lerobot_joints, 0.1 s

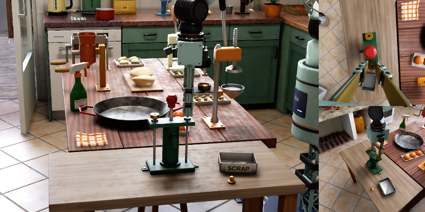R joints -31 44 90 0 45 43, 763 433 985, 0 0 -100, -22 -98 0, 30. Torso joints 160. Camera 1190 2127 1562, -18 -93 -31, -98 18 1
{"j1.pos": -30.6, "j2.pos": 44.2, "j3.pos": 90.5, "j4.pos": 0.0, "j5.pos": 45.3, "j6.pos": 43.0, "grip.pos": 17, "t1.pos": 160.2}

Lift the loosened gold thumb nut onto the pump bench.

{"j1.pos": -30.6, "j2.pos": 44.2, "j3.pos": 90.5, "j4.pos": 0.0, "j5.pos": 45.3, "j6.pos": 22.5, "grip.pos": 7, "t1.pos": 160.2}
